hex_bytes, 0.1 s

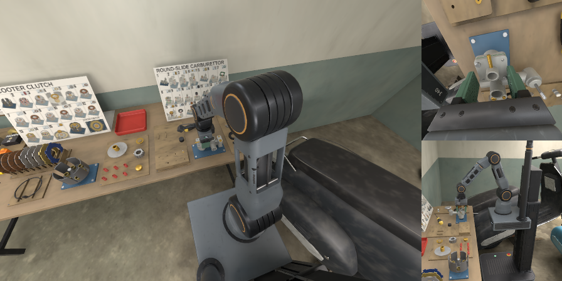R -33 568 420, -1 100 0, -27 -1 96, 56. Base. Head -17 54. Camera 650, 0 80 59, 100 0 0

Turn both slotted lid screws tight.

7A080C7FF8008008006CC800800800800800
